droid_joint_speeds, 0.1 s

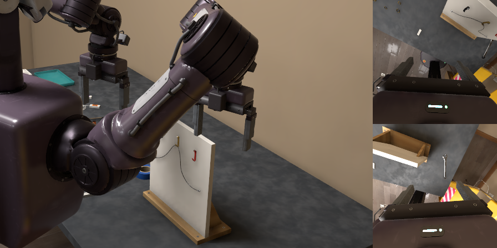R joints -5 140 27 118 -76 51 139, 386 -288 326, 0 0 -100, 0 -100 0, 110. L joints 159 15 -122 113 -52 57 -172, 374 34 322, 0 0 -100, 0 -100 0, 110. Torso joints 679. Camera -588 -791 841, 78 48 -41, 54 -84 5

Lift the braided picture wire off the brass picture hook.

[0.01, 0.00, 0.00, 0.00, -0.01, 0.01, -0.01, 0.00, -0.01, 0.00, 0.00, 0.01, 0.00, 0.00, 0.01, 0.36, 0.000]
